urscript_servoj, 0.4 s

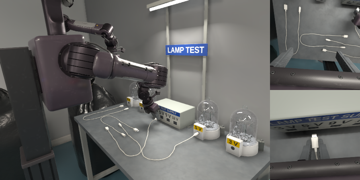R joints 72 7 -98 69 -58 -36 146, 580 25 845, 45 0 -89, -1 -100 0, 17. L joints -25 136 34 115 -70 36 146, 434 272 1137, 0 0 -100, 0 -100 0, 110. Torso joints 781. Base. Camera -113 -792 1329, 53 81 -26, 82 -57 -7
servoj([1.2564, 0.1201, -1.7124, 1.2055, -1.0198, -0.6322, 2.5406]) # right
rq_move(217) # right
servoj([-0.4445, 2.3709, 0.5997, 2.0117, -1.2215, 0.6236, 2.5424]) # left
rq_move(0) # left
set_torso([0.781])
set_base([0.000, 0.000, 0.0000])

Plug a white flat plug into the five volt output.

servoj([1.2584, 0.1175, -1.7298, 1.2018, -0.9865, -0.6511, 2.5201]) # right
rq_move(255) # right
set_base([0.000, 0.000, 0.0001])
